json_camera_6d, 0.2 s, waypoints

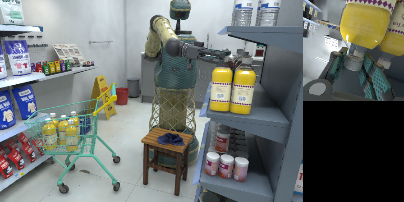R 295 -181 903, 82 31 -48, 56 -22 80, 39. Base. Camera 1195, 2 -96 -29
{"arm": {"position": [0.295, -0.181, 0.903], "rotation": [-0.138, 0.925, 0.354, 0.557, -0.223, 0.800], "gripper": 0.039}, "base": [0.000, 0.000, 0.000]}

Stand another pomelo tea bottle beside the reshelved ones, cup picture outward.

{"arm": {"position": [0.295, -0.176, 0.906], "rotation": [-0.138, 0.922, 0.362, 0.556, -0.231, 0.798], "gripper": 0.055}, "base": [0.000, 0.000, 0.000]}
